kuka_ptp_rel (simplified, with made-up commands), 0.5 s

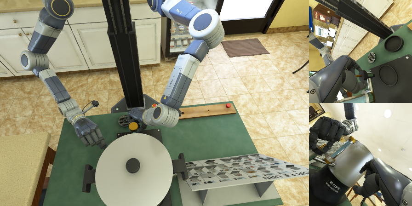R joints 63 43 -108 81 27 18 5, 570 -81 185, 68 41 -61, 40 49 77, 27, tips 15 18 124, 15 76 125, 6 43 74, -10 40 66, -22 39 60. L joints 19 88 -128 58 -22 70 25, 483 55 165, 16 -40 -90, 93 38 0, 19, tips 15 -23 124, 14 -69 125, 6 -45 63, -10 -42 57, -22 -41 51. Torso joints 647. Base. Camera 830 113 807, -59 4 -81, 10 100 -2

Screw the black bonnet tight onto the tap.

R: PTP_REL {A1 -0.07, A2 0.06, A3 0.00, A4 -0.15, A5 0.03, A6 0.13, A7 0.09}
R: GRIP(26.5)
L: PTP_REL {A1 -0.56, A2 0.02, A3 -0.11, A4 -0.48, A5 -0.38, A6 0.61, A7 -0.36}
L: GRIP(22.8)
L: SET_thumb({thumb_x 1.2, thumb_y 6.2, thumb_z 0.6})
L: SET_index({index_x -0.7, index_y -8.3, index_z 1.3})
L: SET_ring({ring_x 0.1, ring_y 1.1, ring_z 1.1})
